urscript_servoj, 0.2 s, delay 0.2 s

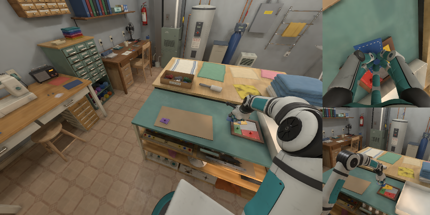R joints -4 31 92 -5 34 75, 735 42 83, 39 -2 -92, 35 -92 16, 10, tips 0 -14 146, 14 -5 147, 8 11 146, -7 9 147, -12 -4 146. Torso joints 613. Base. Camera 11 231 702, 59 38 -71, 54 -84 0
servoj([-0.0780, 0.5427, 1.6034, -0.0808, 0.5928, 1.3159])
rq_move(238)
set_thumb([0.000, -0.014, 0.146])
set_index([0.014, -0.005, 0.147])
set_middle([0.008, 0.011, 0.146])
set_ring([-0.007, 0.009, 0.147])
set_little([-0.012, -0.004, 0.146])
set_torso([0.613])
set_base([0.000, 0.000, 0.0000])

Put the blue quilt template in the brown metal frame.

servoj([-0.0733, 0.5892, 1.5274, -0.2568, 0.6694, 1.7311])
rq_move(255)
set_thumb([0.000, -0.004, 0.141])
set_index([-0.002, 0.000, 0.137])
set_middle([0.000, -0.002, 0.137])
set_ring([0.003, -0.002, 0.138])
set_little([0.002, 0.000, 0.138])
